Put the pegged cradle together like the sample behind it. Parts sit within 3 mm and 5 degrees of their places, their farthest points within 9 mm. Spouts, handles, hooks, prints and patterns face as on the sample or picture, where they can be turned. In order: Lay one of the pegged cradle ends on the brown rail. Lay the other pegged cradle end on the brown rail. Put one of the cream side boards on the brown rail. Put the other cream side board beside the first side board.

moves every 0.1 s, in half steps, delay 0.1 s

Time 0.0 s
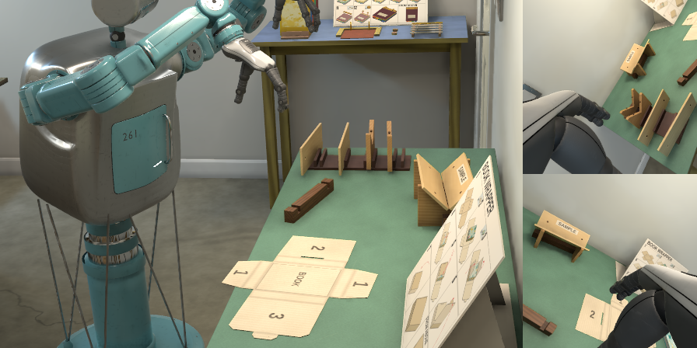C521 R494634695500600501581500441096t515488623i521606624m504606625e416614672 L516619819500600500419500558096t515512623i521394624m504394625e483620885

hold
B501500495
B504500482
B507500465
B510500450
B512499440
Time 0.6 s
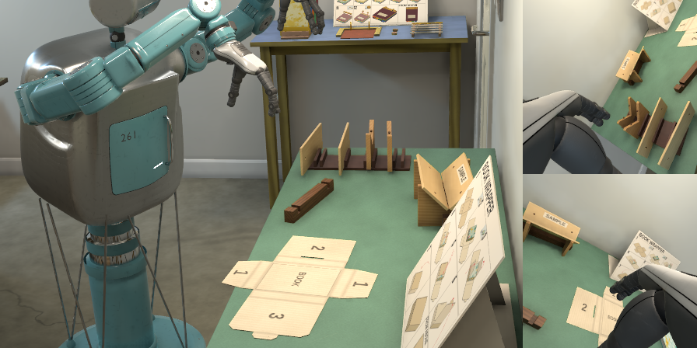C521 R488634686500600501576500436096t515488623i521606624m504606625e411614670 L520619808500600500423500564096t515512623i521394624m504394625e490620879

B513499435
B513499436
B511499442
B509500454
B506500468
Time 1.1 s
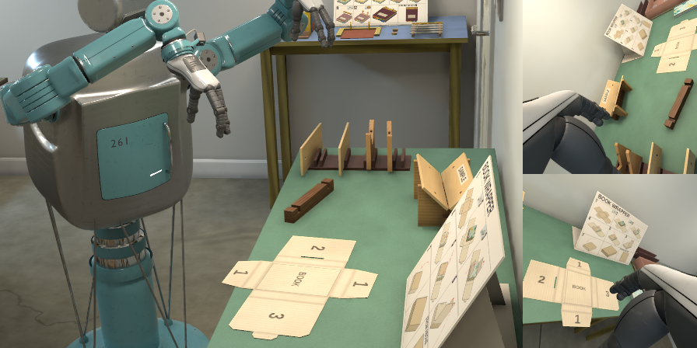C521 R463634658501600501558500419096t515488623i521606624m504606625e383614662 L524619769500600500442500581096t515512623i521394624m504394625e514619842

B503500485
hold
hold
hold
hold
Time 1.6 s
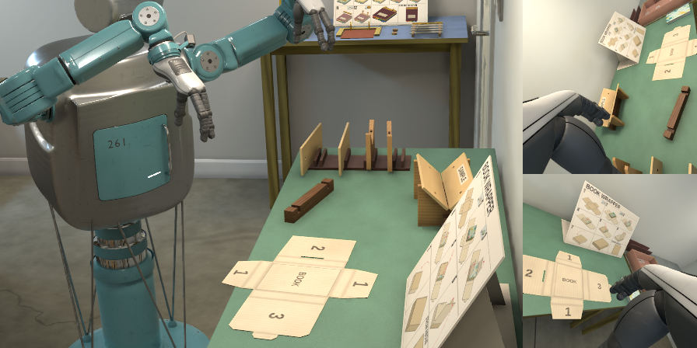C521 R461633656500600501556500417096t515488623i521606624m504606625e380614661 L525619765500600500444500583096t515512623i521394624m504394625e516619838

hold
Lt500502499i500497498m500499499
Lt500509496i500489495m500493497
Lt500517491i500482489m500486492
Lt500519488i500479486m500480486
Lt502515488i500486489m500487489
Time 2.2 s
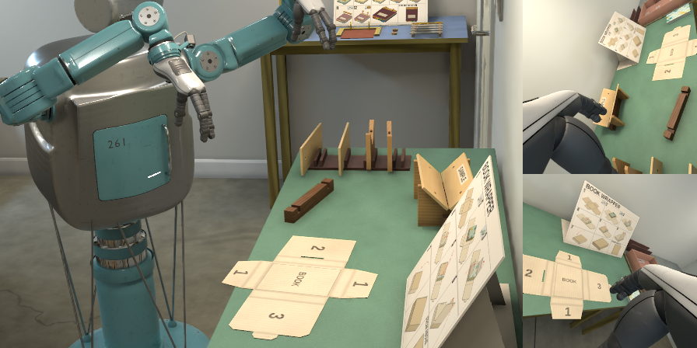C521 R461634656500600501556500417096t515488623i521606624m504606625e380614661 L524619765500600500444500583096t515525617i521382618m504383620e516620838

Lt502509492i500492492m500491492
Lm500495496
Lt497501498
Lt498499500i500502501m500501501
L508510502500504500500t499497501i500503502m500501501
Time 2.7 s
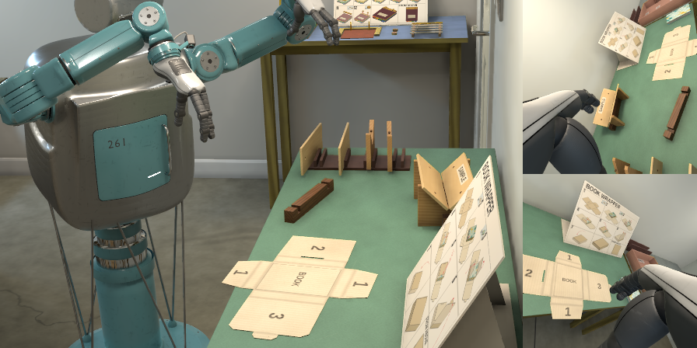C521 R461634656500600501556500417096t515488623i521606624m504606625e380614661 L524619765500600500444500583096t515536607i521371607m504370609e516620838

L518522506500510500500t500499501i500501501
L530540510503518501500t500497502i500502501m500501500
L541556512503524501500t500492505i500505503m500504501
L550568516506530501500t500500499i500500501m500500501
L556574517506534501500t500498502i500502501m500501501
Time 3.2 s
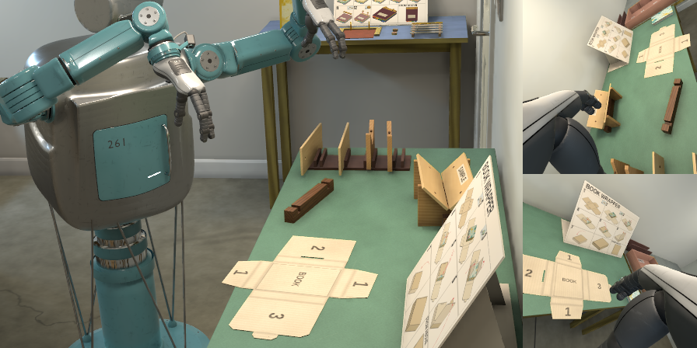C521 R461634656501600501556500417096t515488623i521606624m504606625e380614661 L531628767500600501456499590096t515530611i521376611m504374610e520632836

L558576518504536500500t500504498i500498499m500499500e500578486
L558578518504536500500t500502499e491556501
L557578519504534500500e487536510
L557576519504534500500e489522512
L558576518504534500500e492512510
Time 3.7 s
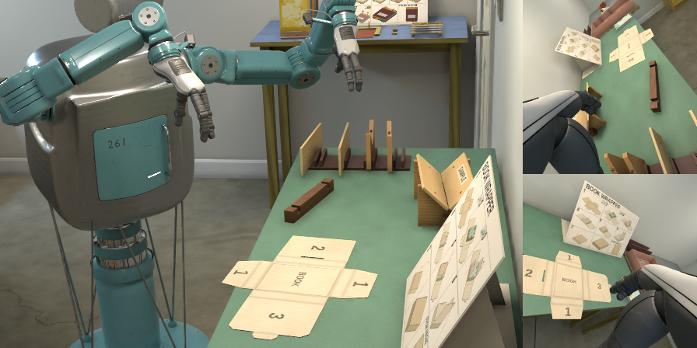C521 R461634656500600501556500417096t515488623i521606624m504606625e380614661 L547648772499600505487495599096t515533609i521374610m504373611e520650833

L558576518504534500500
L550574516504530500500
L539570513503526498500
L524558508502516499500
L512542504502508499500
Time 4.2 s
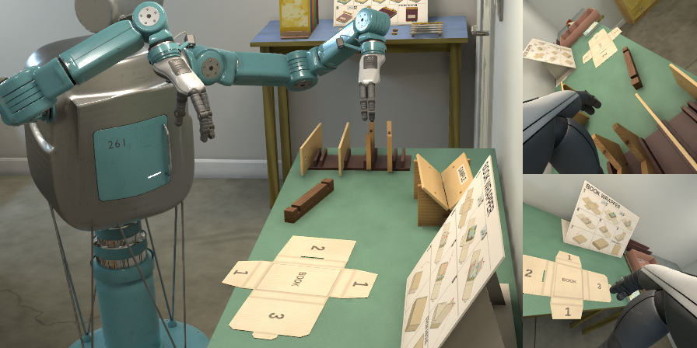C521 R461634656500600501556500417096t515488623i521606624m504606625e380614661 L559668776501600508514492599096t515533609i521373610m504373611e519653834

L504524500
hold
hold
hold
L500518500
L501536502499498498500t500499502i500503502m500502502
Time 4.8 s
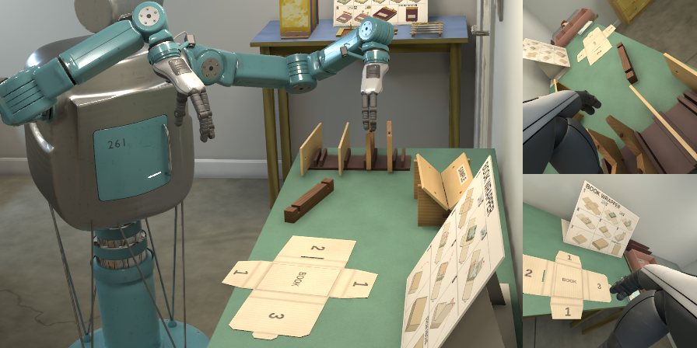C521 R461634656500600501556500417096t515488623i521606624m504606625e381614661 L560672776501600509516491598096t515533609i521373610m504373611e518655834

L501542502t500493507i500509507m500508507
L500538500t500489508i500512509m500512509
L499524498t500490506i500512508m500512508
Lt500493504i500508506m500512508
Lt500502499i500499499m500512506
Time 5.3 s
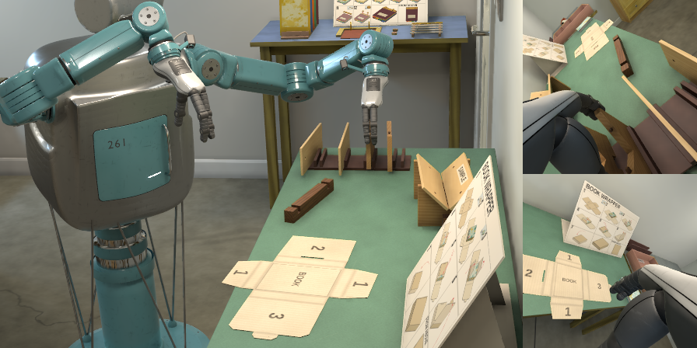C521 R461634656500600501556500417096t515488623i521606624m504606625e381614661 L561680776502600508515492599096t515527615i521383617m504384620e516661834

Lt500506495m500512503
Lm500512501
Lt500495502i500511506m500499500
Lt500492505i500512506
Li500510505
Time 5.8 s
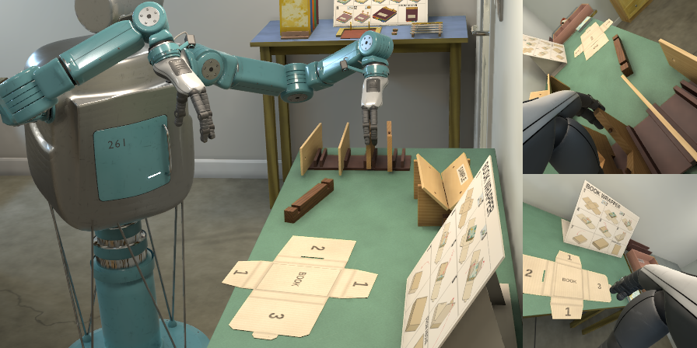C521 R461634656500600501556500417096t515488623i521606624m504606625e381614661 L561681776502600508515492599096t515530613i521383618m504400625e516661834

Lt500497501
Lt500499500i499510504
L500502500
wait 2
L500500500504500500500
L500500500509500499500
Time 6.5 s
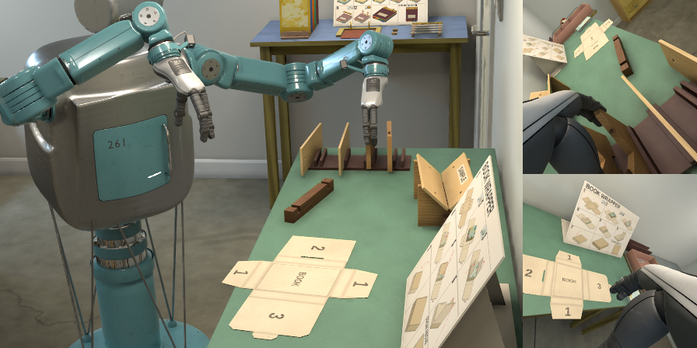C521 R461634656500600501556500417096t515488623i521606624m504606625e381614661 L560681776502600508515491599096t516526615i521384619m504395625e516661834

hold
hold
hold
L502502499504500500500
L502502499509500499500
hold
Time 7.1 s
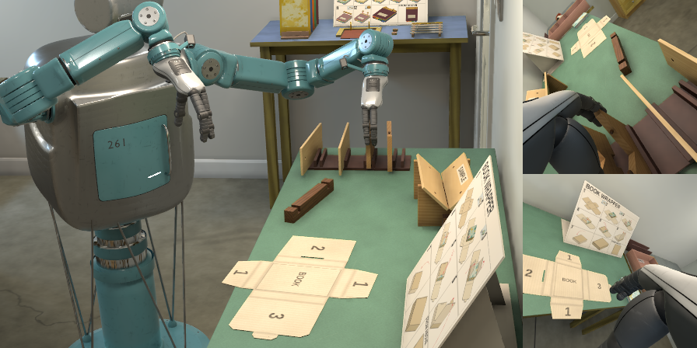C521 R461634656500600501556500417096t515488623i521606624m504606625e381614661 L561680777503599513515487598096t516526615i521386620m504395625e517659834

Lt498498501i500507503
hold
hold
Lt499499500
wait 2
L500502500i500502501
L499500498t500500501i500499500
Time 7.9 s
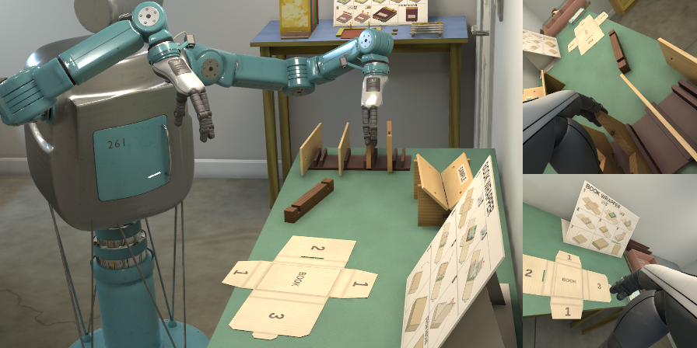C521 R460634656501600501556500417096t515488623i521606624m504606625e381614661 L561680776503599515515484598096t514525615i521389621m504395625e517657834

L501500502494502501500t500501499i500498499m500499500
L503502508489502502500t500502499i500498499m500498500
L503504512488502503500t500503498i500498498m500497499
L504508510488502503500t500499501i500504502m500504500
L503508505t500489506i500510505m500510500
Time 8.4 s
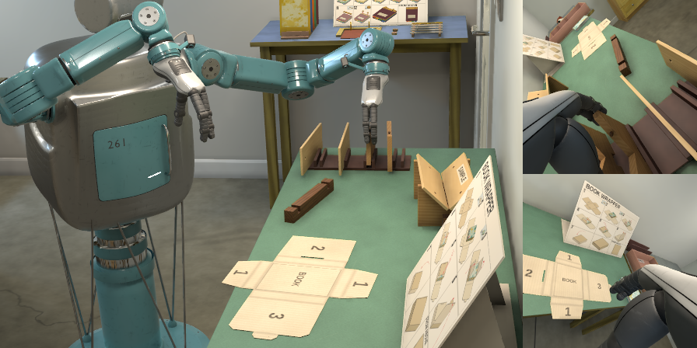C521 R461634656500600501556500417096t515488623i521606624m504606625e381614661 L561680778502600509516490598096t515528614i521386619m504393625e516659834

Lt500487508i500511506m500510501
Lt499486507i500500499
Lt500485507
Lt500481508
Lt500479507i500501500
Lt500481507i500509504m500502500
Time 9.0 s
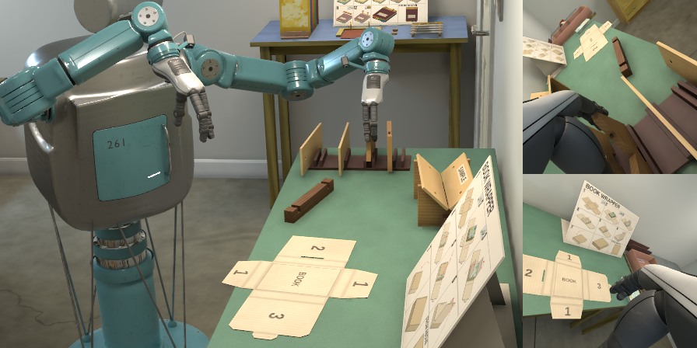C521 R460634656501600501556500417096t515488623i521606624m504606625e380614661 L561679778502600508516492598096t515526617i521390622m504404626e516660834

L500514500t500475508i500514505m500505500
Lt500471508i499517505m500507500
Lt500479504i499512503
Lt500482504i500508502
Lt500481502i500509500m500506499
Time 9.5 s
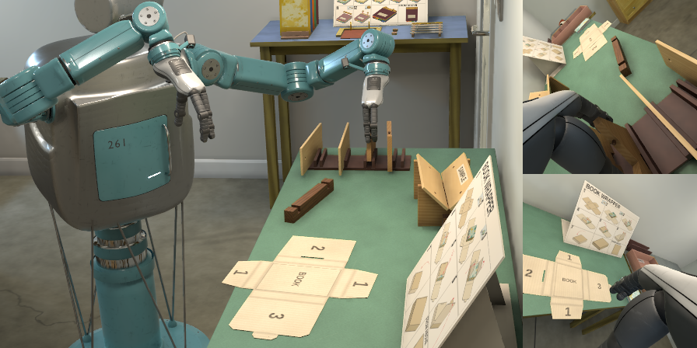C521 R460633656501600501556500417096t515488623i521606624m504606625e381614661 L561680778501600508516492598082t515505625i520405627m504410626e516660834

Lt500489501i500504499m500505499
Lt500495501i500500499m500501500
L502500499500500500500t500499500i500496499m500497500
Lt500499500
L500500500m500498500
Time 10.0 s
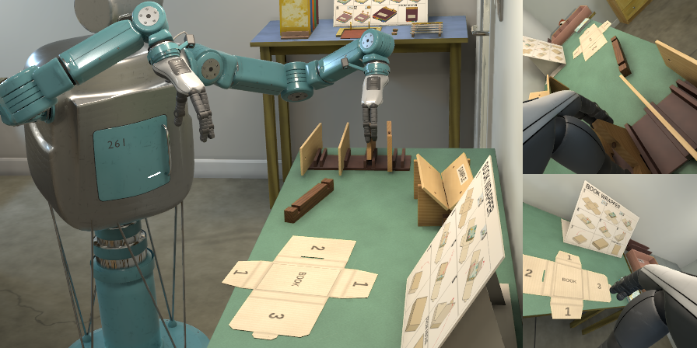C521 R460634656500600501556500417096t515488623i521606624m504606625e381614661 L561680778501600509516491598076t515501626i521407627m504413625e516660834

hold
hold
L501496497t500506498i500495499m500488500
L500492496t500512497i500490498m500482500
L500488493t500517494i500485495m500480497
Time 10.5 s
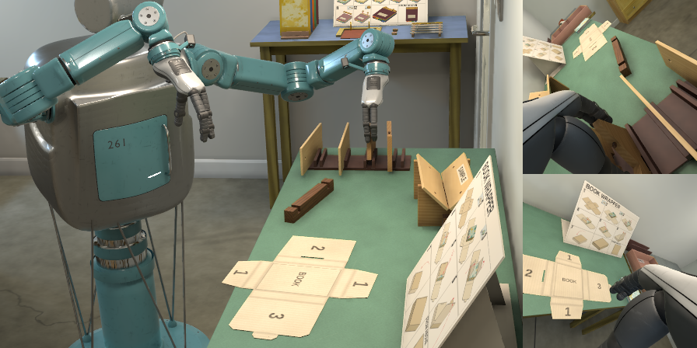C521 R461634656500600501556500417096t515488623i521606624m504606625e381614661 L561680778501600509516491598082t515503625i521403626m504409625e516660834

L497486492t500516493i500484492m500482493
L499484494t499515491i500483489m500483490
L500482496t497515489i500484488m500487490
L501482497t499510493m500489492
L501482502t501505496
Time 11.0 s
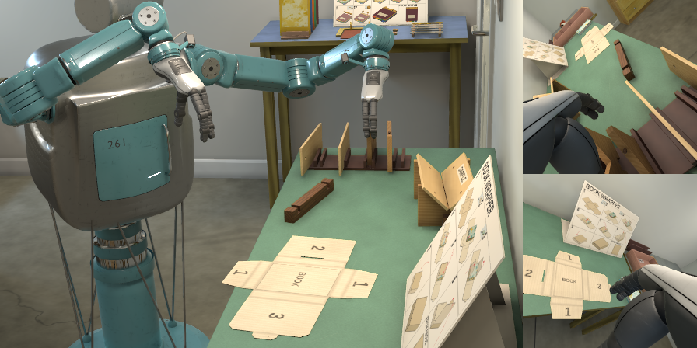C521 R461634656500600501556500417096t515488623i521606624m504606625e381614661 L561676776501600508516492598096t514527614i521379614m504379615e517658833

L501484509498500501500t502503497
L504486514496500500500
L504494518496500500500
L504500518496500500500
L505502516496500500500
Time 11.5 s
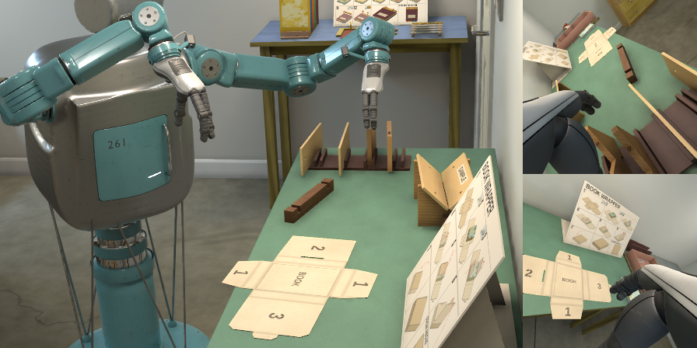C521 R461634656500600501556500417096t515488623i521606624m504606625e381614661 L561672779501600506516494598096t515534609i521373609m504373611e517657834

L502500511e497498507
L501500506e498492508
L501498502500500500500
hold
hold
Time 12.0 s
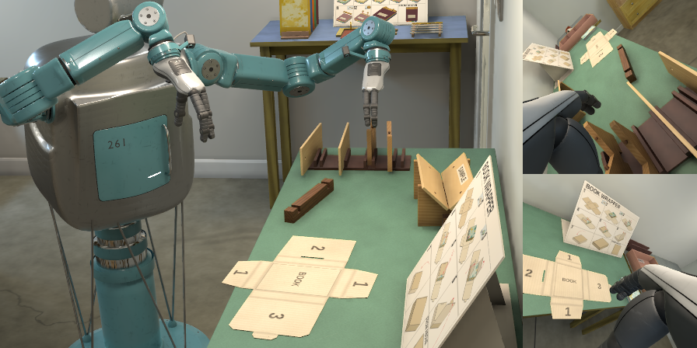C521 R461634656500600501556500417096t515488623i521606624m504606625e381614661 L562672781501600504516496599096t515534609i521373609m504373611e517657835

hold
L510500489500498500500
L523500476500496500500
L536500463500492500500
L541500456500490500500
L537500461500492500500
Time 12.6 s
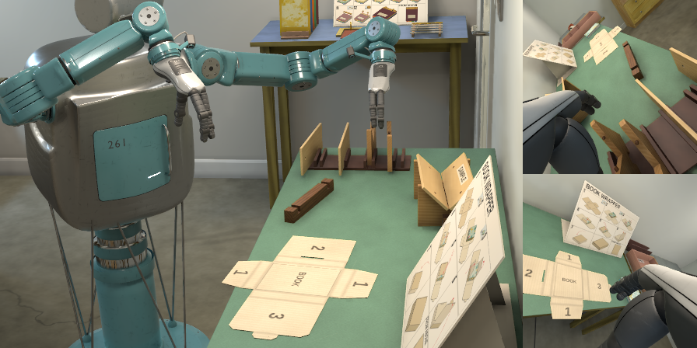C521 R461634656500600501556500417096t515488623i521606624m504606625e381614661 L566672777500600504513496599096t515534609i521373609m504373611e519652834

L528500473499494498500e510448494
L516500488e506480494
L507500496
hold
hold
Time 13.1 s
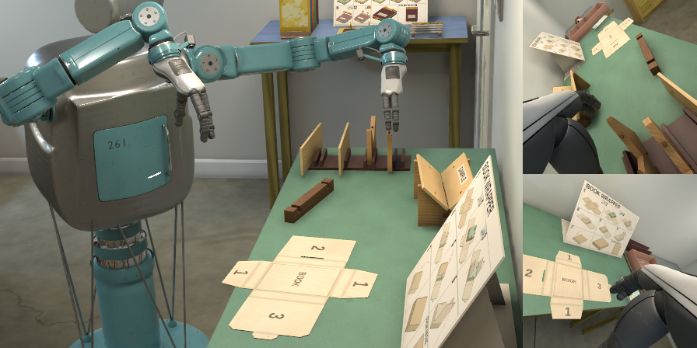C521 R461634656500600501556500417096t515488623i521606624m504606625e381614661 L572672771501600504509496600096t515534609i521373609m504373611e522641832

hold
hold
L499516498500498500500
L499534498t501498503i500501502m500503503
L502540499t501491507i500507506m500508507
L502536499t500488508i500512509m500512509
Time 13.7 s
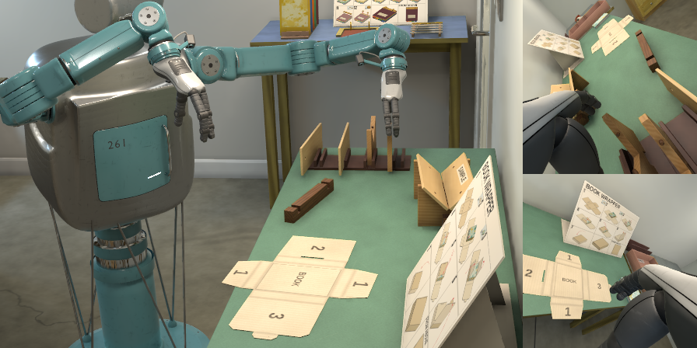C521 R461634656500600501556500417096t515488623i521606624m504606625e381614661 L572677771501600504508496600096t515532611i521374611m504374613e521644832

L500522500t500490506i500513509m500513509
Lt500496503i500512508m500513508
Lt500506496i500500499m500513505
Lt500508494m500513502
Lt500503498i500505502m500499500
